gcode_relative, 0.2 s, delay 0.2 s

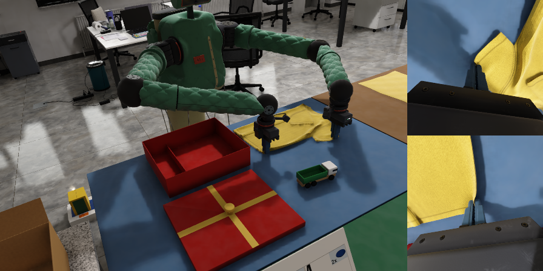R 794 -211 15, 1 0 -100, 98 -22 1, 2. L 934 63 18, 1 0 -100, -98 22 -1, 2. Camera 1487 -993 761, -70 48 -53, 62 78 -10

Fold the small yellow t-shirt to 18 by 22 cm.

T1 G91 G1 X-2.2 Y-0.1 Z5.4 A-0.2 B-1.2 C-0.1 S0.0
T2 G91 G1 X-5.5 Y1.0 Z12.4 A-0.2 B-1.3 C-0.1 S0.0
